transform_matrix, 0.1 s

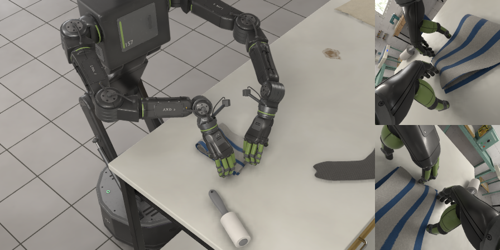R 593 -40 19, -9 -8 -99, 99 5 -10, 73, tips 15 3 124, 21 91 125, 4 91 125, -13 92 121, -27 91 109. L 636 90 19, 16 7 -98, -16 99 4, 80, tips 15 1 124, 21 -94 126, 4 -94 125, -12 -95 121, -28 -96 107. Camera 1570 -860 1421, -59 42 -69, 62 78 -6
right matrix: -0.060 0.994 -0.094 0.593 0.996 0.053 -0.076 -0.040 -0.071 -0.098 -0.993 0.019; gripper: 0.073; thumb: 0.015 0.003 0.124; index: 0.021 0.091 0.125; middle: 0.004 0.091 0.125; ring: -0.013 0.092 0.121; little: -0.027 0.091 0.109
left matrix: -0.974 -0.157 0.161 0.636 -0.148 0.987 0.066 0.090 -0.169 0.040 -0.985 0.019; gripper: 0.080; thumb: 0.015 0.001 0.124; index: 0.021 -0.094 0.126; middle: 0.004 -0.094 0.125; ring: -0.012 -0.095 0.121; little: -0.028 -0.096 0.107

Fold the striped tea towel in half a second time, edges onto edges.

right matrix: -0.061 0.993 -0.102 0.592 0.996 0.053 -0.077 -0.040 -0.071 -0.106 -0.992 0.017; gripper: 0.074; index: 0.021 0.093 0.125; middle: 0.004 0.090 0.125; little: -0.027 0.092 0.108
left matrix: -0.976 -0.153 0.156 0.635 -0.143 0.987 0.077 0.091 -0.166 0.052 -0.985 0.020; gripper: 0.081; index: 0.022 -0.095 0.126; middle: 0.004 -0.095 0.125
